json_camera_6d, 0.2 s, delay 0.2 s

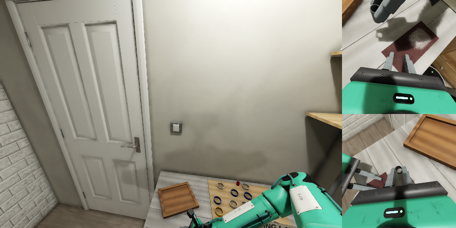R 48 595 608, -58 53 62, 56 -29 77, 20. L 6 679 544, 60 56 58, 50 31 -81, 30. Base. Camera 1604, 0 -94 -35
{"right": {"position": [0.048, 0.595, 0.608], "rotation": [-0.591, -0.796, 0.127, 0.560, -0.293, 0.775], "gripper": 0.020}, "left": {"position": [0.006, 0.679, 0.544], "rotation": [0.628, -0.772, 0.095, 0.500, 0.307, -0.810], "gripper": 0.030}, "base": [0.000, 0.000, 0.000]}

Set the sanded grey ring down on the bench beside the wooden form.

{"right": {"position": [0.017, 0.617, 0.650], "rotation": [-0.614, -0.784, 0.091, 0.510, -0.305, 0.804], "gripper": 0.000}, "left": {"position": [0.003, 0.689, 0.548], "rotation": [0.640, -0.760, 0.109, 0.504, 0.309, -0.807], "gripper": 0.030}, "base": [0.000, 0.000, 0.000]}
